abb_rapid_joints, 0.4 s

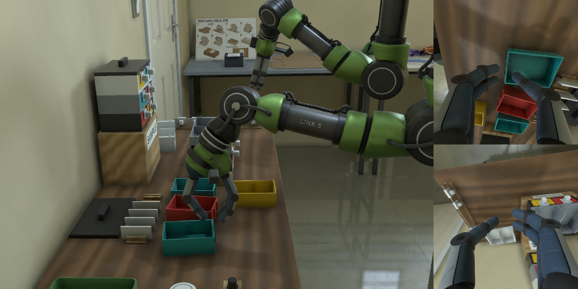R joints 26 -6 130 -30 -93 -120, 407 -425 217, 24 0 -97, 2 100 0, 22, tips 0 -20 145, 12 19 146, -12 19 146. L joints -14 0 101 -14 -66 -158, 513 137 74, -4 0 -100, 99 11 -4, 21, tips 0 19 145, 12 -19 147, -12 -19 147. Torso joints 667. Base. Camera 449 987 542, 6 -94 -35, -100 -5 -3
T_ROB_R: MoveAbsJ [25.9,-6.0,130.4,-30.3,-93.4,-119.9], vmax, fine, tool0;
T_ROB_R: g_MoveTo 21.6;
T_ROB_R: Set_thumb [0.0,-20.0,145.0];
T_ROB_R: Set_index [11.5,18.9,146.3];
T_ROB_R: Set_middle [-11.5,18.6,146.1];
T_ROB_L: MoveAbsJ [-13.9,0.1,100.7,-13.6,-65.7,-158.2], vmax, fine, tool0;
T_ROB_L: g_MoveTo 21.2;
T_ROB_L: Set_thumb [0.0,19.4,145.0];
T_ROB_L: Set_index [11.5,-18.9,146.8];
T_ROB_L: Set_middle [-11.5,-19.0,146.8];
Set_torso [666.8];
Set_base [0.0,0.0,0.0];

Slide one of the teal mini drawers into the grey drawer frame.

T_ROB_R: MoveAbsJ [25.7,-6.0,130.4,-30.4,-93.5,-119.8], vmax, fine, tool0;
T_ROB_R: g_MoveTo 21.8;
T_ROB_R: Set_thumb [0.0,-19.6,144.9];
T_ROB_R: Set_index [11.5,18.4,146.2];
T_ROB_R: Set_middle [-11.5,18.7,146.1];
T_ROB_L: MoveAbsJ [-14.1,0.2,97.3,-13.8,-62.5,-157.6], vmax, fine, tool0;
T_ROB_L: Set_thumb [0.0,19.0,145.0];
T_ROB_L: Set_middle [-11.5,-19.1,146.9];
Set_base [0.0,0.1,0.0];
